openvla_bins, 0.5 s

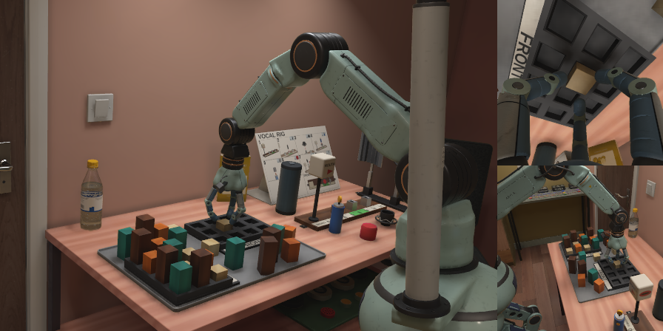R -64 144 1573, -13 94 30, -68 -31 67, 42, tips 0 -27 145, 27 14 146, -26 14 147. Base. Camera 646, 11 -95 -28

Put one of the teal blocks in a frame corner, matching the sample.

140 119 71 126 128 126 90 128 123 128 130 129 128 125 130 128 128 128 128
